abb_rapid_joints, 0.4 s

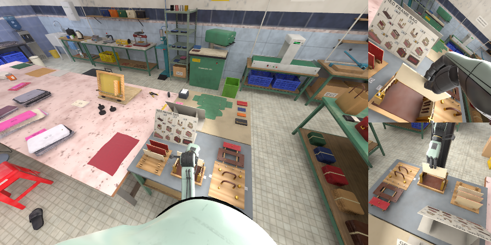R joints -23 -5 122 -12 -76 19, 517 161 233, 9 3 -100, 99 6 9, 0, tips 20 47 149, 31 65 150, 8 65 150, -13 52 68. Torso joints 835. Base. Head 23 46. Camera 105 32 1009, 64 27 -72, 39 -92 0
MoveAbsJ [-23.1,-5.4,121.8,-12.1,-76.0,18.6], vmax, fine, tool0;
g_MoveTo 0.0;
Set_thumb [19.5,46.7,148.7];
Set_index [31.0,65.3,149.6];
Set_middle [7.8,65.0,150.0];
Set_ring [-13.4,51.8,67.7];
Set_torso [834.8];
Set_base [0.0,0.0,0.0];
Set_head [23.0,45.7];

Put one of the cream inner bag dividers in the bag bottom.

MoveAbsJ [-22.8,-6.0,120.5,-12.0,-74.1,18.7], vmax, fine, tool0;
Set_thumb [20.8,62.5,143.3];
Set_index [29.5,58.5,147.0];
Set_middle [8.0,57.3,146.4];
Set_ring [-13.4,51.9,67.7];
Set_base [-0.1,0.0,0.0];
